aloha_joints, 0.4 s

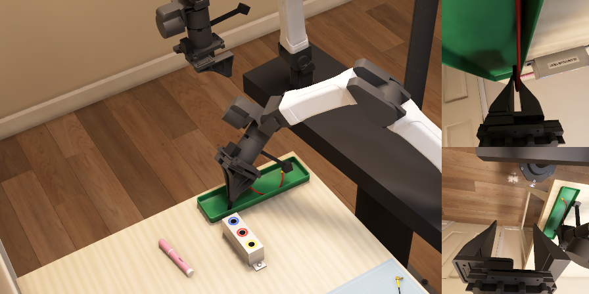R joints -7 5 89 87 87 -3, 302 -324 222, -1 5 -100, 7 100 5, 75. L joints 55 49 75 24 131 33, 448 -89 41, 77 5 -64, 8 98 18, 8. Camera 1085 915 1346, -38 -62 -69, -81 58 -7
[0.958, 0.860, 1.301, 0.423, 2.287, 0.578, 0.11, -0.122, 0.086, 1.558, 1.518, 1.524, -0.056, 1.00]

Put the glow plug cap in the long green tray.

[0.952, 0.851, 1.325, 0.393, 2.300, 0.544, 0.00, -0.122, 0.086, 1.558, 1.518, 1.524, -0.056, 1.00]
